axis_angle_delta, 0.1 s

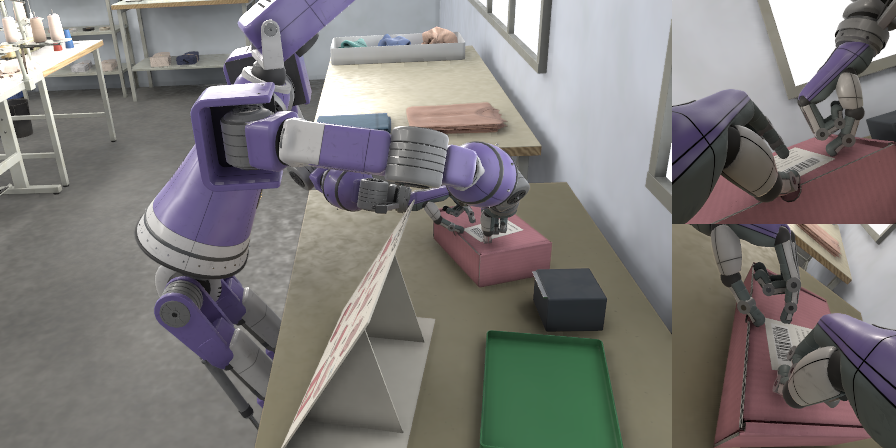R 537 -29 877, 1 3 -100, 12 99 3, 0, tips 23 61 110, 21 42 63, 6 40 64, -10 38 59. L 491 43 896, 67 -31 -67, -73 -10 -68, 7, tips 16 -34 123, 15 -66 126, 6 -44 74, -10 -40 66. Base. Camera 246 -1370 1579, -3 90 -43, 100 1 -5

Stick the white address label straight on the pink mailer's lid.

right position: 0.1 0.1 -0.1; thumb: 0.0 0.2 -0.1; index: 0.0 -0.1 0.1; middle: 0.0 -0.1 0.0; ring: 0.0 0.0 0.0
left position: 0.1 0.0 -1.0; rotation: 0.34 0.92 0.21 0.5; gripper: 2.4; thumb: -0.4 1.8 0.3; index: -0.1 -0.1 0.0; middle: 0.0 0.0 -0.1; ring: 0.0 0.0 0.0
base: 0.0 0.0 0.0
